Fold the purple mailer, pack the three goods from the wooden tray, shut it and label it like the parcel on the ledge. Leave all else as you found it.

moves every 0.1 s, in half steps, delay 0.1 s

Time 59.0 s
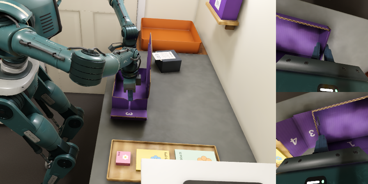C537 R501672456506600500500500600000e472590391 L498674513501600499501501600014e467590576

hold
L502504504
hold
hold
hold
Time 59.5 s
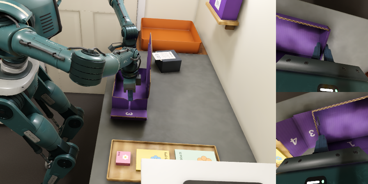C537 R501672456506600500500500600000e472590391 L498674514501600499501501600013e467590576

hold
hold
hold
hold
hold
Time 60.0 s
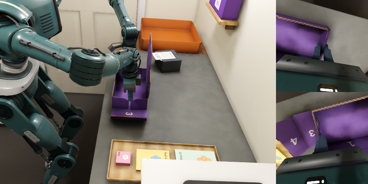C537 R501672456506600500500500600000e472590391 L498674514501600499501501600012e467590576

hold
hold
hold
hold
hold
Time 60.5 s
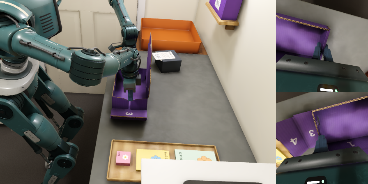C537 R501672456506600500500500600000e472590391 L498674514501600499501501600011e467590577

hold
hold
hold
hold
hold
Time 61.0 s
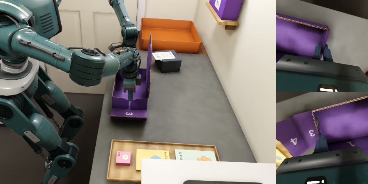C537 R501672456506600500500500600000e472590391 L498674514501600499501501600010e467590577

hold
hold
hold
hold
hold
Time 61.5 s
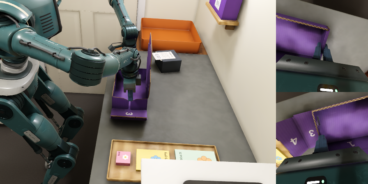C537 R501672456506600500500500600000e472590391 L498674514501600500501500600009e467590577

hold
hold
hold
hold
hold
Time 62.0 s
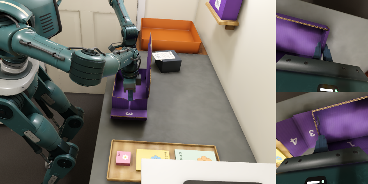C537 R501672456506600500500500600000e472590391 L498675514501600500501500600008e467590577

hold
L502504504506500502512
L502502510512502502526e507488486
L503502516522508499500e513482474
L505498516528518499526
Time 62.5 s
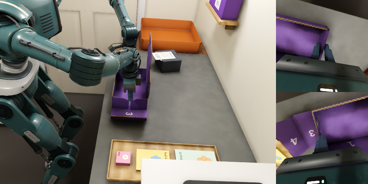C537 R501672456506600500500500600000e472590391 L498675515500600504502496600022e468589575

L507496514528524499500
L508496512526526497522
L510496512524530495500
L512494510522532495519
L512492510518534495500
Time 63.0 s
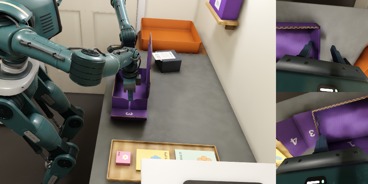C537 R501672456506600500500500600000e472591391 L499673518507596527523472593063e471586566

L514492507514534495521
L516492507512536496500e502482492
L518494505508538496500e500480496
L516496499506538496500
L512498496504538498500
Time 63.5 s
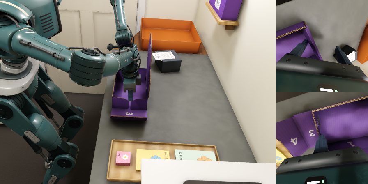C537 R501672456506600500500500600000e472590391 L503670520523592533550460577093e472581563

L510500494504538500500
L508502496502534500500
L506502496502534500500
L506502496502534502500
L506502494502534502500e496488508
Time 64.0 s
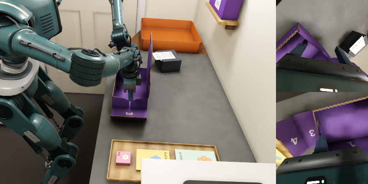C537 R501672456506600500500500600000e472591391 L505670517535591525571458556093e471579565

L506502496502534502500
L504502496502534500500
L504502496502534500500
R500520496 L502502496502534502500
L502502496504534502500
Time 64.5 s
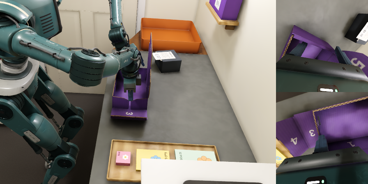C537 R501672457506600500499500600000e472591391 L506670514541590513585457531093e470578568

L500502496504536502500
L500504498502532502500e491510526
L500510504502520502500
L500516508
L500520510
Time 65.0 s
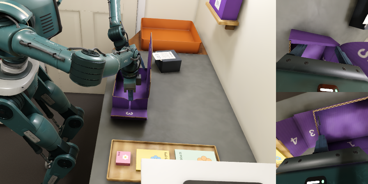C537 R501672457506600500499500600000e472591391 L506670511543590501590457507092e469579572

L500530510
L500538510504500502500
L498550510
L496560508
L496566508
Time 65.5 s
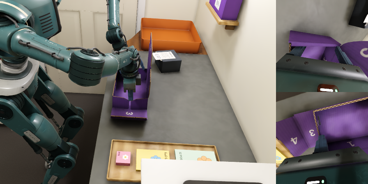C537 R501672457507600501499499600000e472591391 L506672511547588502588453505094e469581571

L494566508
hold
hold
R500528496 L498550508499502522500
R500534496 L504536506499502518500
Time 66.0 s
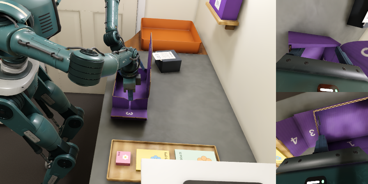C537 R501671457508600501499499600000e472591391 L506673511552585503585448505094e470583571

L506522506499502514500
L508508504500502512500
R500530494 L508500506500502508500
L504496508500502502500
L502496510
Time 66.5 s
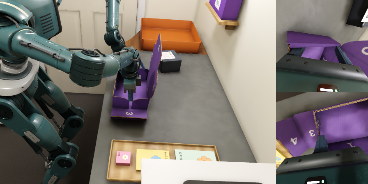C537 R501672457506600500500500600000e472591391 L507672511552585502585448504092e469583571

L502500512
L503502514
L502504512
L502512512
L502520510
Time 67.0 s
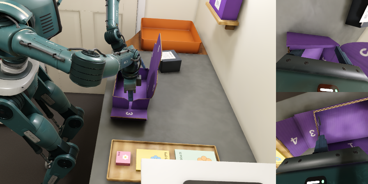C537 R501672457506600500499500600000e472591391 L507671512552585501585448504092e469582573

L502516510
hold
hold
L502520510502500504500
L502526510502500506500
L502536510502500510500
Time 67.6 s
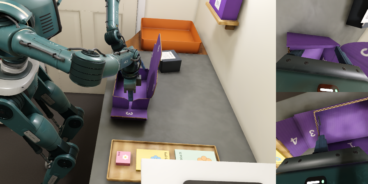C537 R501672457506600500500500600000e472591392 L507672512552585501585448504092e469583573

L500544510503500516500
L498554508503500520500e504528498
L496562508501500524500e500538500
L496564508e500534500
hold
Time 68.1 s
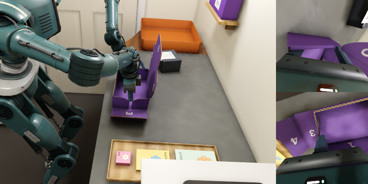C537 R501672457507600500500500600000e472591392 L507673512552585501585448505094e468585574

L496562508501500526500
hold
hold
R498484498500502508500
R496448498499498514540
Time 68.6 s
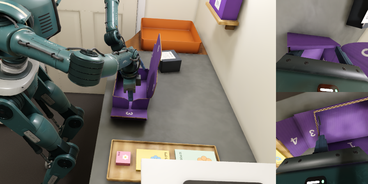C537 R501672456506600500500500600000e472591392 L507673512553585502585447505094e468586574

R502452502498462508500e500472498
R504480502498420502500e500480498
R506500500498400500500e500492500
R506504500498396500500
R506504502498396500500
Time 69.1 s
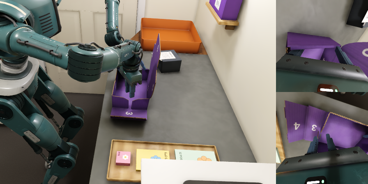C537 R500664456501600500445501583033e472587391 L508673512553585502585447504095e469586573

R506504502498396498500e502498502
R508506502498396498500
R506506502498404498500
R506506502498440500500e502496502
R506504500500478502500
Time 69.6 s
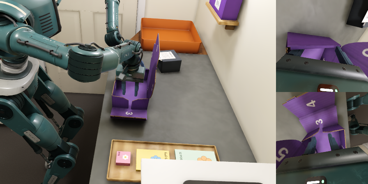C537 R500664456501600500400501507040e472587391 L507673512553585502585447504095e469586573

hold
hold
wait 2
R506506502
R510508502
R510508502
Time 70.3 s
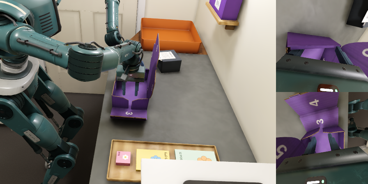C537 R500664456501600500400501503040e472586391 L508673512553585502585447504095e469586573

R508508502
hold
R506504502
R506504502500500500460
R506504502500528500500
R506504500500570502500
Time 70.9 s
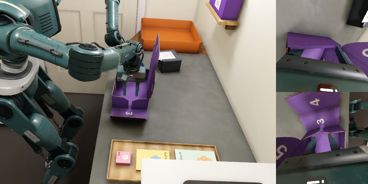C537 R501664456501600501400501503040e472587391 L508673512553585502585447504095e469586573

R506506502502596504500e502500502
R506506502502604504500
R506504502502606504500
R506504500502604504500e500502500
R506504500502604504500
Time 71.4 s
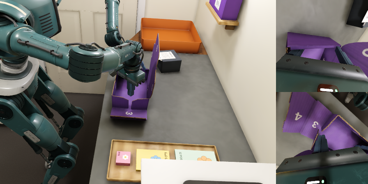C537 R501664456501600500435501576000e472587391 L508673512553585502585447504095e469586573

R506504502502604504500
R512504492504578496500
R525502475507536484500e483492469
R533502467509506474500
R535502465507498472500
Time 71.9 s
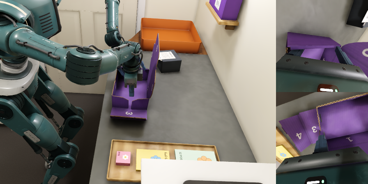C537 R503664454507600502504498600000e470587388 L508673512553585502585447503095e469586573

R533512469507498472500
R529526477507498472500
R523538485507498472500
R518546493507498472500
R505536514505498480500
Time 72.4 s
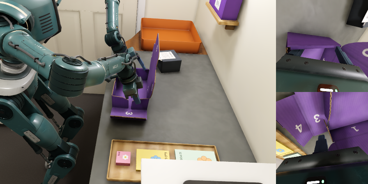C537 R510668447535593510500490599000e463590378 L508673512553585502585447503095e469586573

R487518540
R484506555e525506531
R494504558e532504543
R508506556e532504545
R520508555
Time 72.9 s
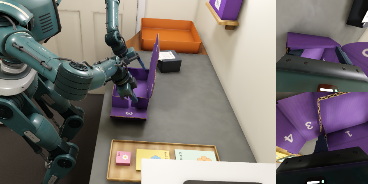C537 R507672456543589512498487599000e466595383 L508673512553585502585447503095e469586573

R532508549
R544508542
R541508529
R531506515
R504504498
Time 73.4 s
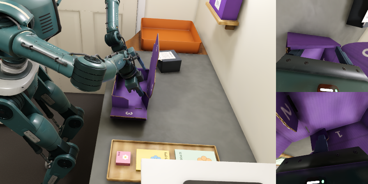C537 R514673468543589512498488599000e473597394 L508673512553585502585447503095e469586573

R477502483
R465502463
R466502447e470490445
R482504437e466486443
R503504430e462488443
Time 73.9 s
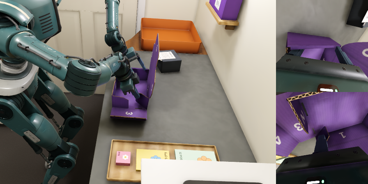C537 R508672461543589512498487599000e469596387 L508673512553585502585447504095e469586573

R510506444e470488459
R509504476e487496484
Re498502498
hold
hold
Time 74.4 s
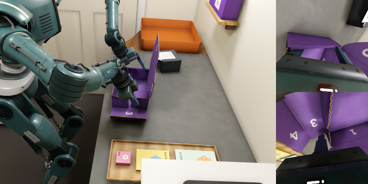C537 R508672450543589512498487599000e463594378 L508673512553585502585447504095e469586573

hold
R508478508493502516500 L496550508499502526500
R509454516487506528500 L498542506
R507466524489504528500 L498540504497502526500
R505494522491502524500
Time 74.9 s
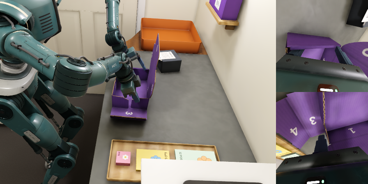C537 R509667452534594507501492600000e466590382 L508673512551586502586448502094e469585573

R505506518491502520500
R507508516493502516500
R504516512496502510500e513496522
R502522504e506500512
R498524500e502510506
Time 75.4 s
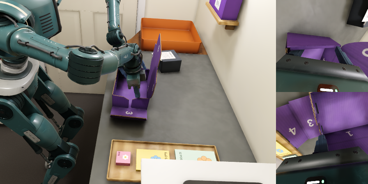C537 R509666456518598500504499600000e472588391 L508673512550587501587450502094e468585574

R492518500500500502524
R486482493504500504500
R481444483510498506500
R471434461514498505500
R460452439514498505500
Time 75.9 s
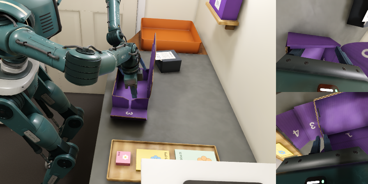C537 R505662454516599503504496600017e469587386 L508673512550587501587450502094e469585573

R467474421512498506500
R479488411512498508500e417496421
R487498404512500508500e413498429
R493502404512500508500
R495516410512498508500
